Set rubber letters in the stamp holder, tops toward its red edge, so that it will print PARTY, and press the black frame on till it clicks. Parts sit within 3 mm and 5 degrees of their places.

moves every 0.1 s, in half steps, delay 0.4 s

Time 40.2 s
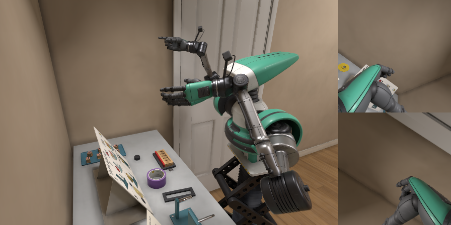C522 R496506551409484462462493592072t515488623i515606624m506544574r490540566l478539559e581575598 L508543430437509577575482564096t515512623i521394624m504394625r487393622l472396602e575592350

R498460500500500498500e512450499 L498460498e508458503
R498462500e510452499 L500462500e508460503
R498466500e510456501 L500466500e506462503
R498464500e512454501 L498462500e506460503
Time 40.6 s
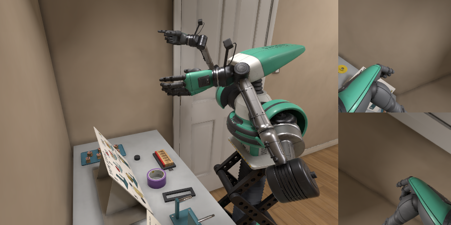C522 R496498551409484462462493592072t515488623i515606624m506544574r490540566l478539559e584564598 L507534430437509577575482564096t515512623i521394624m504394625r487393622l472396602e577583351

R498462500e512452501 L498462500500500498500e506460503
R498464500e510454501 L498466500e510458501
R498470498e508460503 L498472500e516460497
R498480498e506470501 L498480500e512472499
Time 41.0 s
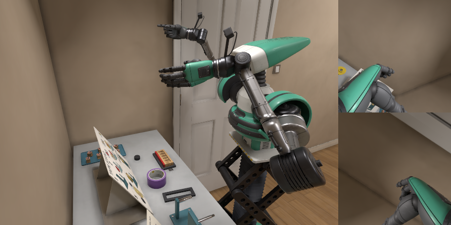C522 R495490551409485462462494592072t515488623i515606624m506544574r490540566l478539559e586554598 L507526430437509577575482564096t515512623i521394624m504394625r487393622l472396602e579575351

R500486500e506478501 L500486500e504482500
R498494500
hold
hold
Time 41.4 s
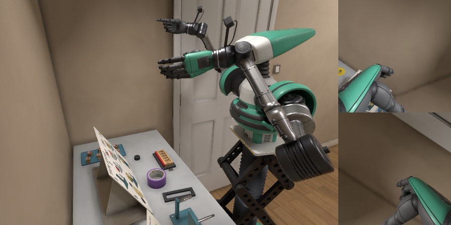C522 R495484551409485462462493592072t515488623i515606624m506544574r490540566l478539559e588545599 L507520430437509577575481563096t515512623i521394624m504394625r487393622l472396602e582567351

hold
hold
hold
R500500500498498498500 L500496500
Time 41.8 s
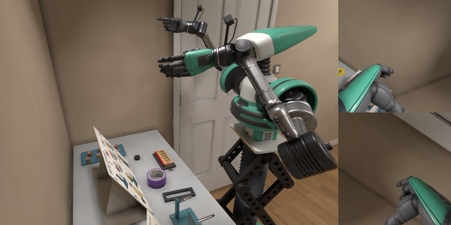C522 R494483551409485462462494592072t515488623i515606624m506544574r490540566l478539559e589544599 L506520430437509577575481564096t515512623i521394624m504394625r487393622l472396602e582567351

R497504494496494498500
R491512485492488495500 L500498500
R486522473485480493500
R483530464477472490500
R482538454471466487500
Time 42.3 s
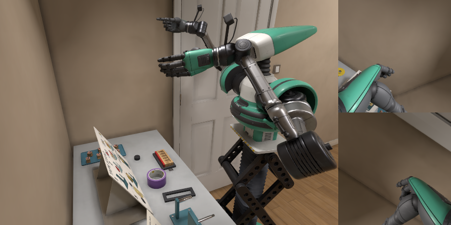C522 R494484550410485460460495592072t515488623i515606624m506544574r490540566l478539559e588544599 L506520430437509577575481564096t515512623i521394624m504394625r487393622l472396602e581567351

R483542446463460485500
R488544437455454482500
R492546431448450477500
R499544428438446474500
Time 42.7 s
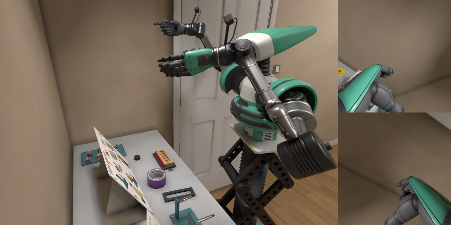C522 R491490542417484446444512582072t515488623i515606624m506544574r490540566l478539559e587546599 L506520430437509577575481564096t515512623i521394624m504394625r487393622l472396602e582567351

R507538428428444469500
R514530433419444464500
R519518442411444460500
R522506452404444455500
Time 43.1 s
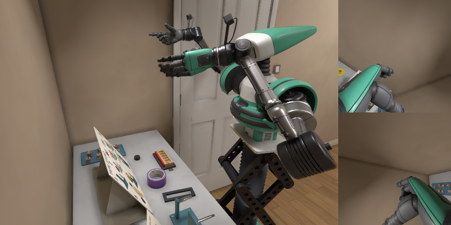C522 R490499527436470429426548547072t515488623i515606624m506544574r490540566l478539559e585550599 L506520430437509577575481564096t515512623i521394624m504394625r487393622l472396602e582567351

R521496470396446450500
R513490489390448446500
R503488508385452439500e496542500
R491490529381456435500e502540500
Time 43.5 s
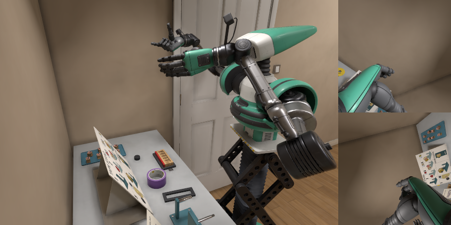C522 R494502515451441436439576476072t515488623i515606624m506544574r490540566l478539559e584557600 L506520430437509577575481564096t515512623i521394624m504394625r487393622l472396602e581567351

R478500548380460433500e502544498
R464514565378464433500e502546496
R453534574378468431500e503546494
R442558581378474427500e503544492
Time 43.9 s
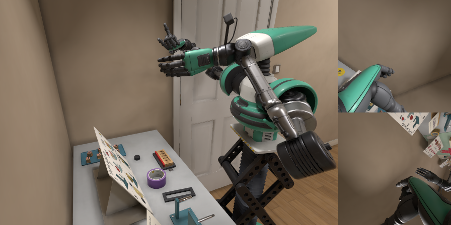C522 R494499518436427476488540409072t515488623i515606624m506544574r490540566l478539559e583565600 L506520430437509577575481564096t515512623i521394624m504394625r487393622l472396602e581567351

R439580579382480427500e509540495
R441602573386486427500
R448620564390492428500
R459638550394498428500
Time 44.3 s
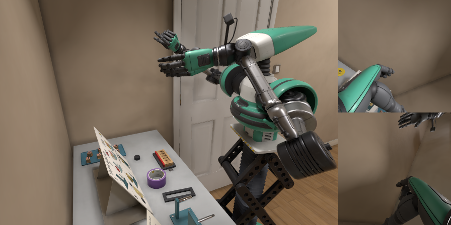C522 R483508534407465511508452412072t515488623i515606624m506544574r490540566l478539559e584574599 L507519430437509577575481564096t515512623i521394624m504394625r487393622l472396602e581567351

R470648539400502429500e513530493
R486654527408506429500e516524495
R501650514418508432500e515522493
R514642501425510437500e513522493
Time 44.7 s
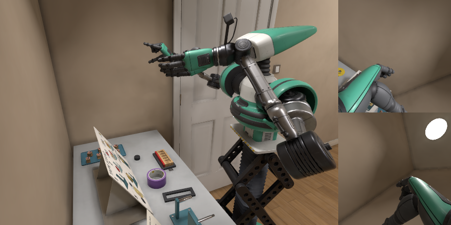C522 R472535548404526507473407474072t515488623i515606624m506544574r490540566l478539559e586583597 L506519430437509577575481564096t515512623i521394624m504394625r487393622l472396602e581567351

R523628494435512440500e512518495
R529618491443514443500e511516495
R533604487451514447500e509514495
R535594485458514454500e509514495
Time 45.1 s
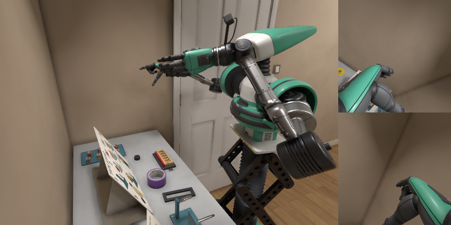C522 R473568550427565481432433530072t515488623i515606624m506544574r490540566l478539559e589589596 L506519430437509577575481564096t515512623i521394624m504394625r487393622l472396602e581567351

R533578487467512461500e507512495
R527558490475510470500e506508497
R519538494484508478500e502504498
R510520497493504487500
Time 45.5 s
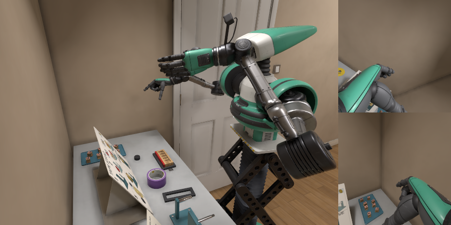C522 R481592546451577459420479556072t515488623i515606624m506544574r490540566l478539559e592593594 L506520430437509577575481564096t515512623i521394624m504394625r487393622l472396602e581567351

hold
hold
R500498500500500500500
B500499505
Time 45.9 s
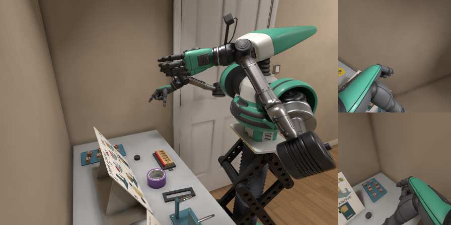C522 R485601545462579452421500562072t515488623i515606624m506544574r490540566l478539559e593595593 L506519430437509577575481564096t515512623i521394624m504394625r487393622l472396602e581567351

B500497515
R500500500 B500494528
B499492540
B499490552
B499488561
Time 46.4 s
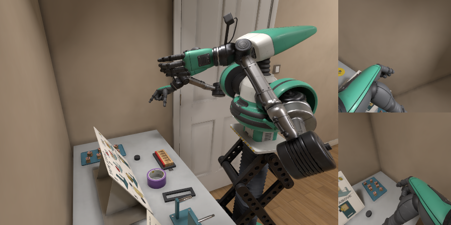C522 R485601543463579451421500561072t515488623i515606624m506544574r490540566l478539559e590595594 L507519429436509576574481564096t515512623i521394624m504394625r487393622l472396602e584567351

B500486569
B500484574
B500484578
B499484579
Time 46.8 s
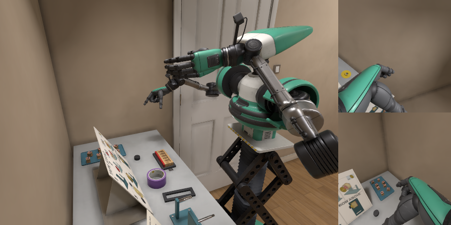C522 R476601531469579447414500550072t515488623i515606624m506544574r490540566l478539559e573595594 L513519420427509568565481573096t515512623i521394624m504394625r487393622l472396602e601567353

B499484577
B499485573
B500487567
B500488559
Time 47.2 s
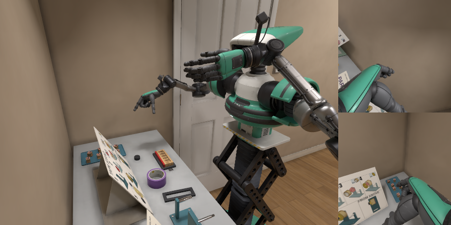C522 R466601507482579441405500530072t515488623i515606624m506544574r490540566l478539559e546595589 L526519407414509550548481586096t515512623i521394624m504394625r487393622l472396602e628567361

B500490549
B499492538
B499495525
B500497513
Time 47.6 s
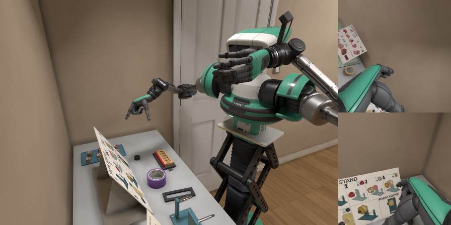C522 R462601483494579439400500510072t515488623i515606624m506544574r490540566l478539559e523595580 L542519397405509531529481594096t515512623i521394624m504394625r487393622l472396602e649567373

B499497509
B495492517
B490485531
B487477545
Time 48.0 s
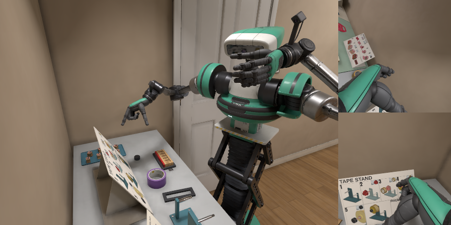C522 R461601471500579438400500500072t515488623i515606624m506544574r490540566l478539559e515594575 L549519394403509521519481596096t515512623i521394624m504394625r487393622l472396602e657567379

B484471556
B482467566
B481464572
B481463575
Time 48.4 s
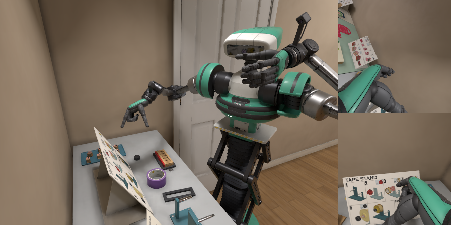C522 R462601465504579439400500493072t515488623i515606624m506544574r490540566l478539559e506595574 L555520394402509515513480597096t515512623i521394624m504394625r487393622l472396602e665567390

B481463574
B481465571
B482468564
B485474554
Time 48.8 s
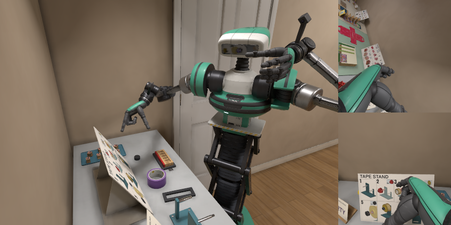C522 R464601455516579441404500474072t515488623i515606624m506544574r490540566l478539559e486595569 L569519404401509495493481598096t515512623i521394624m504394625r487393622l472396602e678567421

B489480541
B492487527
B496494513
hold
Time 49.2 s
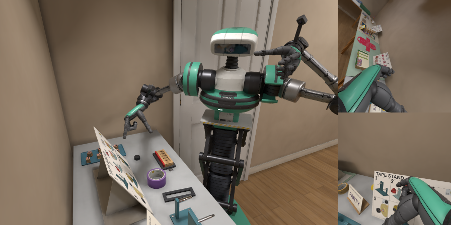C522 R469601444528579445411500455072t515488623i515606624m506544574r490540566l478539559e468595560 L582519415404509475474481595096t515512623i521394624m504394625r487393622l472396602e685567451

hold
hold
hold
hold
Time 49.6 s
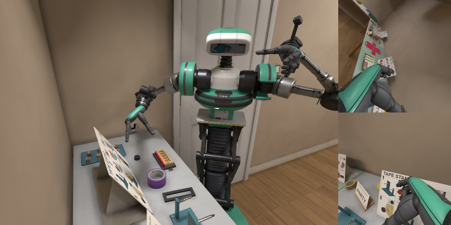C522 R471601440532579447414500449072t515488623i515606624m506544574r490540566l478539559e464595557 L586519418405509469468481593096t515512623i521394624m504394625r487393622l472396602e686567459

E494503
E474511
E443525
E408540
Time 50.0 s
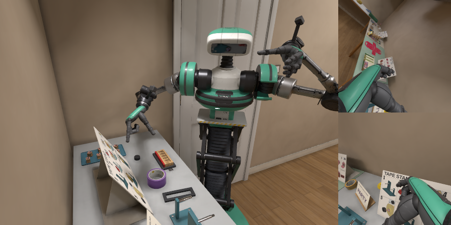C522 R471601440531579447414500449072t515488623i515606624m506544574r490540566l478539559e464595557 L586519418405509469468481593096t515512623i521394624m504394625r487393622l472396602e686567459

E379553
E361561
E356563
E365559
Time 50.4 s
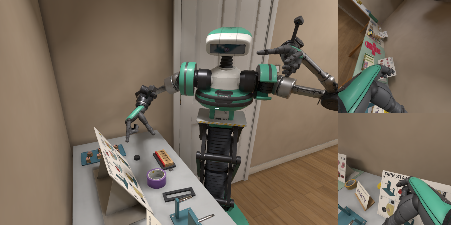C522 R471601440531579447414500449072t515488623i515606624m506544574r490540566l478539559e464595557 L586519418405509469468481593096t515512623i521394624m504394625r487393622l472396602e686567459

E388549
E421534
hold
hold
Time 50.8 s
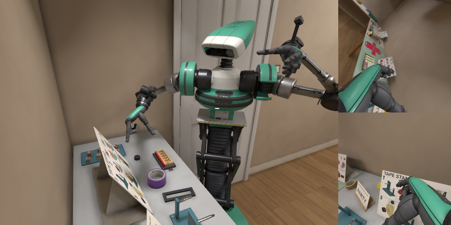C522 R471601440531579447414500449072t515488623i515606624m506544574r490540566l478539559e464595557 L586519418405509469468481593096t515512623i521394624m504394625r487393622l472396602e686567459

hold
hold
hold
hold
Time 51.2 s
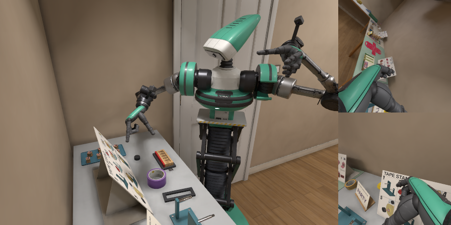C522 R471601440531579447414500449072t515488623i515606624m506544574r490540566l478539559e464595557 L586519418405509469468481593096t515512623i521394624m504394625r487393622l472396602e686567459

hold
R490482508t500505501i500496501
R477464519t500510502i500490502
R454458536500502500500t500512501i500488501
R432464553502504500500t500512500i500487500
R414474568502504500500t500510500i500489500
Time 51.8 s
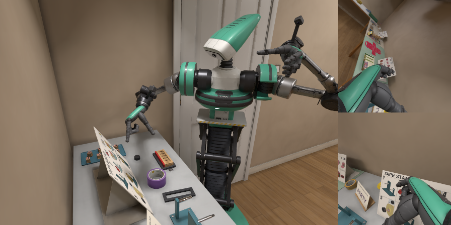C522 R471600440531579447414500449070t515489623i515604624m506544574r490540566l478539559e464595557 L586519418405509469468481593096t515512623i521394624m504394625r487393622l472396602e686567459

R406484574501506502500t500511500i500488500
R401494577503506503500t500512500i500488500e528522529
R401502577503506503500t500510500i500488500e524516526
R401510577504508501500t500509500i500495500e522514522
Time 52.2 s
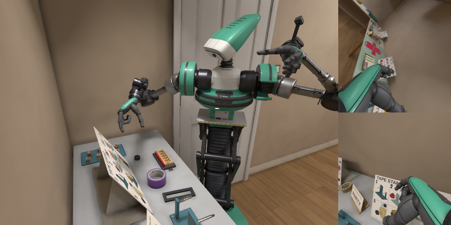C522 R457593451530579447413500451046t515504625i515587625m506544574r490540566l478539559e469600562 L586519418405509469468481593096t515512623i521394624m504394625r487393622l472396602e686567459

R401516577504508501500t500499500e519512517
R402522575503508503500t501511498i501486497m500500499r500500499l501500499e515508514
R404530574503508503500t500501500i500497500m500500501r500501500l501500500e512506511
R406538574504506501500t500506499i500495499m501500500e508504508
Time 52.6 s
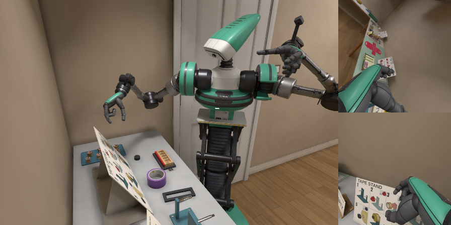C522 R436593467527580447411500455027t515517625i515574626m506544574r490540566l478539559e474604567 L586519418405509469468481593096t515512623i521394624m504394625r487393622l472396602e686567459

R408544573502506500500t499499500i499505501m500500501r500500501e506502508
R411552569501508502500
R414560566503508503500
R417568562503508503500
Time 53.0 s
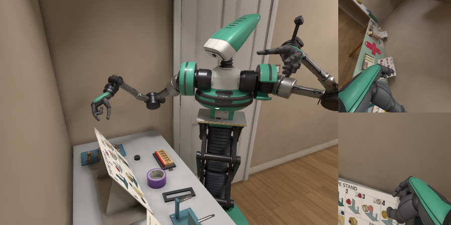C522 R416599483524582448409501459019t516522624i516568625m506543574r490541566l479539559e477606569 L586519418405509469468481593096t515512623i521394624m504394625r487393622l472396602e686567459

R422576557503508503500i500501500
R432588551503508503500
R440598545504508501500
R450606537504508501500
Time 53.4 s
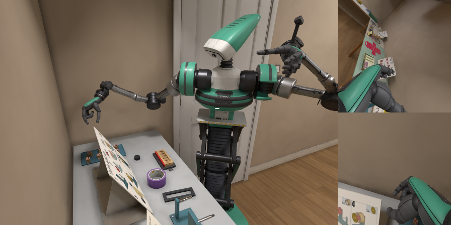C522 R397611497521583448407500463021t515522624i515571625m506543575r490540567l479539559e477606570 L586519418405509469468481593096t515512623i521394624m504394625r487393622l472396602e686567459

R460610529503508503500
R473606520
R485596511501504502500
R493576502502504500500
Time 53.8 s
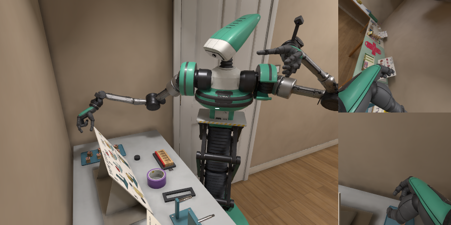C522 R384632507518584449405501468021t515522624i515572625m506543575r490540567l479539559e477607567 L586519418405509469468481593096t515512623i521394624m504394625r487393622l472396602e686567459

R498554500
R498528500
R500510500
hold
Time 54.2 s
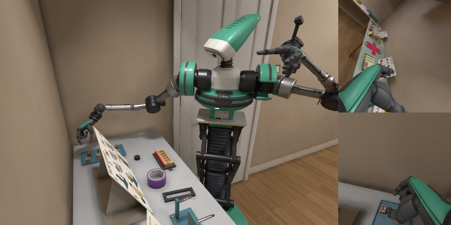C522 R380652511516584449404501471021t515522624i515572625m506543575r490540567l479539559e477610562 L586519418405509469468481593096t515512623i521394624m504394625r487393622l472396602e686567459

hold
hold
hold
hold
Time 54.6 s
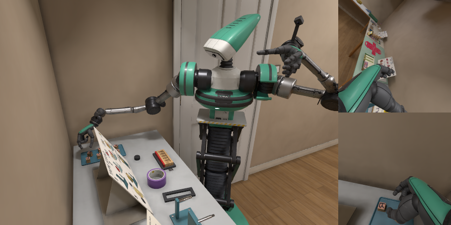C522 R380656511516585449404500471021t515522624i515572625m506543575r490540567l479539559e477610561 L586519418405509469468481593096t515512623i521394624m504394625r487393622l472396602e686567459

R499498498
hold
R500498500
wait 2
R504508491
R507518479
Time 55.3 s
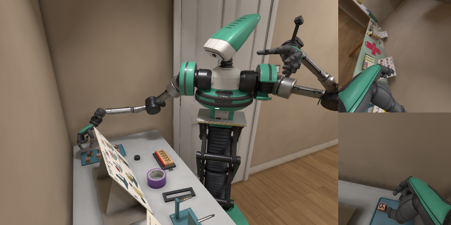C522 R380655510516585449404500471021t515522624i515572625m506543575r490540567l479539559e477610561 L586519418405509469468481593096t515512623i521394624m504394625r487393622l472396602e686567459

R509532469500498502500
R512542468
R511548472502498500500
R509550480502498500500
R505540489
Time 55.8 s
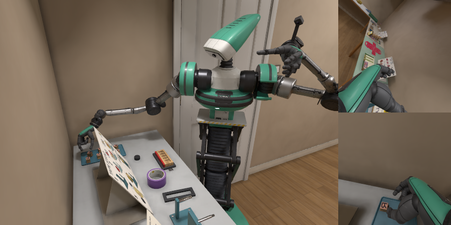C522 R381659507516585449404500471021t515522624i515572625m506543575r490540567l479539559e478612559 L586519418405509469468481593096t515512623i521394624m504394625r487393622l472396602e686567459

R503528495
R500514498
hold
hold
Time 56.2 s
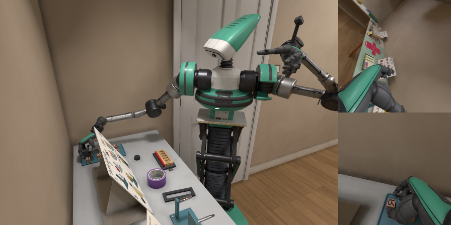C522 R383669502516585450405500469021t515522624i515572625m506543575r490540567l479539559e478614554 L586519418405509469468481593096t515512623i521394624m504394625r487393622l472396602e686567459

hold
R498498500t500504500i500496500
hold
R499498498i500496500
Rt500503500i500496500
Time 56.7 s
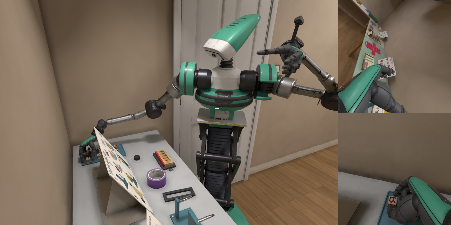C522 R383671502516585450405500469021t515522624i515572625m506543575r490540567l479539559e478614554 L586519418405509469468481593096t515512623i521394624m504394625r487393622l472396602e686567459

Rt500503500i500496500
Ri500495500
Rt500503500i500495500
R500496502t500503500i500495500
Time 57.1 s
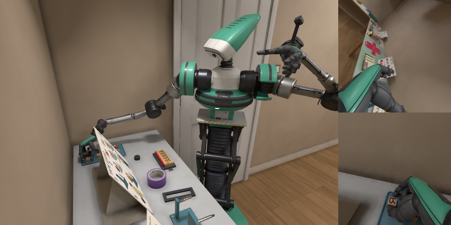C522 R383671501516585450405500469015t515526624i516567625m506543575r490540567l479539559e478614553 L586519418405509469468481593096t515512623i521394624m504394625r487393622l472396602e686567459

R500476502t500499500i500498499
R502452500t501506499i501493498m500500498r500500498l500500499e504494528
R511426507500508500500t501513496i502487495m500500497r500500497l500500497
R523410514500518500500t501518495i502485495m500500497r500500497
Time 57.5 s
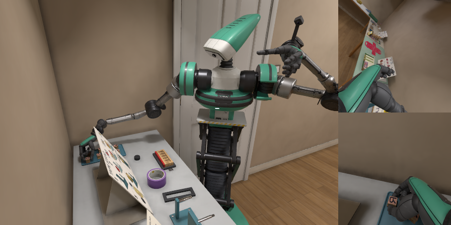C522 R383671502516585450405500469010t515528624i515563626m506543575r490540567l479539559e478614553 L586519418405509469468481593096t515512623i521394624m504394625r487393622l472396602e686567459

R544414523502532499500m500500497r500500497l501500497
R561426529504546499500i502485495m500500497r500500497
R574442536506554499500m500500497r500500497l500501498
R581456540506556499500m500500497r500500497l500500498
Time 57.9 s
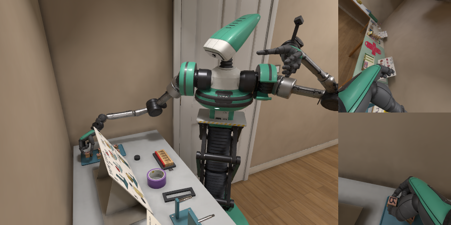C522 R385657503512585449403499476008t515529624i516561625m506544572r490540564l479539557e482614563 L586519418405509469468481593096t515512623i521394624m504394625r487393622l472396602e686567459

R584472543507554498500
R586482545505554495500t502517495m500500497r500501497l500501498
R588490546503556497500e580524501
R588496544503556497500m500500497l500501498e566502524
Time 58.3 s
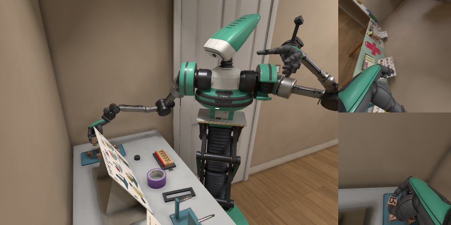C522 R399644510494587452401499512008t515529624i515561625m506544568r491540560l479540554e499620572 L586519418405509469468481593096t515512623i521394624m504394625r487393622l472396602e686567459

R589506542503556497500m500500497r499501499l500501499e551482545
R588512544500556498500e543472552
R586522543498554500500e540470549
R585528541496554501500m500501499r500501499l500500499e530470544
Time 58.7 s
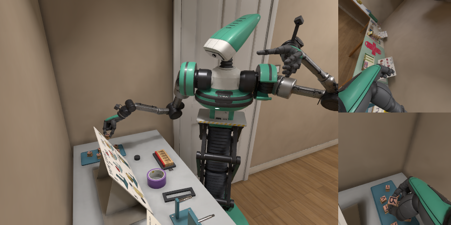C522 R416641520477589460414500550008t515529624i515561625m506544565r491541558l479541552e516624575 L586519418405509469468481593096t515512623i521394624m504394625r487393622l472396602e686567459

R583538539495556503500e520470538
R579546540497556503500e524484520
R574556536499556504500e537506490
R567566531499554504500e546524470
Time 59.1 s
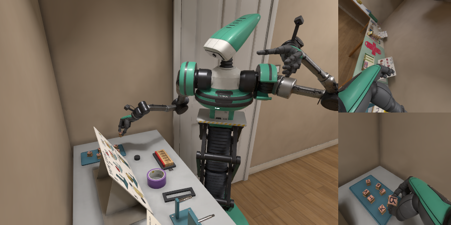C522 R434644529462588471440500580008t515529624i515561625m506544563r490542557l478542551e524618585 L586519418405509469468481593096t515512623i521394624m504394625r487393622l472396602e686567459

R552574523500546502500e542528463
R537576515500536500500e531526464
R521564507500522500500e516518475
R510548502500512500500e498506491
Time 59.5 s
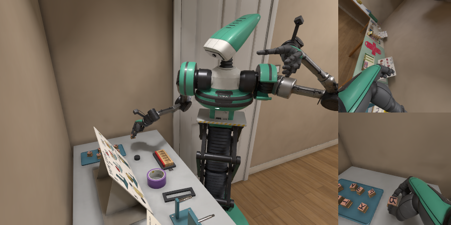C522 R449654538449585488477500597009t515529624i515561625m507545562r490542556l478541551e532618585 L586519418405509469468481593096t515512623i521394624m504394625r487393622l472396602e686567459

R503526503e491500502
hold
hold
hold
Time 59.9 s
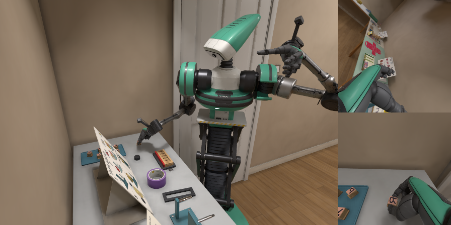C522 R454668540447585497495500600009t515529624i515561625m507545562r490542556l478541551e535622580 L586520418405509469468481593096t515512623i521394624m504394625r487393622l472396602e686567459

R500500498
R500504500
R500508500
R500510500
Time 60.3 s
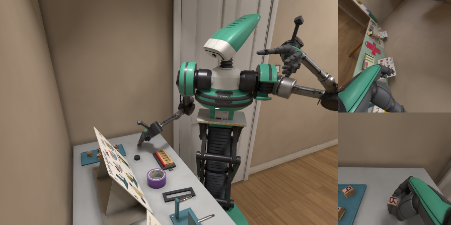C522 R455669540447585497495500600009t515529624i515561625m507545562r490542556l478541551e535621580 L586519418405509469468481593096t515512623i521394624m504394625r487393622l472396602e686567459

R500510500
R500508500
R500508500
R500508500
